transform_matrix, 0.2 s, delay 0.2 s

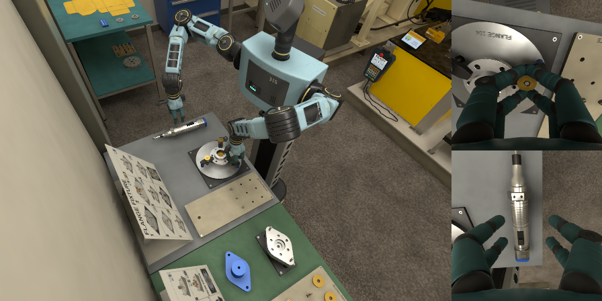R 317 -350 101, 0 0 -100, -36 -93 0, 59, tips 19 -38 131, 19 38 131, -19 37 131, -19 -38 131. L 279 11 63, 0 0 -100, 15 99 0, 0, tips 19 4 130, 19 -7 130, -19 -3 129, -19 4 129. Base. Camera 845 428 1079, -45 -38 -81, -69 72 5
right matrix: 0.934 -0.357 -0.001 0.317 -0.357 -0.934 -0.001 -0.350 -0.001 0.001 -1.000 0.101; gripper: 0.059; thumb: 0.019 -0.038 0.131; index: 0.019 0.038 0.131; middle: -0.019 0.037 0.131; ring: -0.019 -0.038 0.131
left matrix: -0.989 0.148 -0.001 0.279 0.148 0.989 0.003 0.011 0.001 0.003 -1.000 0.063; gripper: 0.000; thumb: 0.019 0.004 0.130; index: 0.019 -0.007 0.130; middle: -0.019 -0.003 0.129; ring: -0.019 0.004 0.129
base: 0.000 0.000 0.000

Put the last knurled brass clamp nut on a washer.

right matrix: 0.934 -0.358 -0.001 0.317 -0.358 -0.934 -0.001 -0.350 -0.001 0.002 -1.000 0.101; thumb: 0.018 -0.038 0.131; middle: -0.019 0.038 0.131
left matrix: -1.000 0.018 0.001 0.279 0.018 1.000 0.004 0.011 0.000 0.004 -1.000 0.064; gripper: 0.011; thumb: 0.018 0.015 0.131; index: 0.019 -0.015 0.131; middle: -0.019 -0.015 0.131; ring: -0.019 0.015 0.131
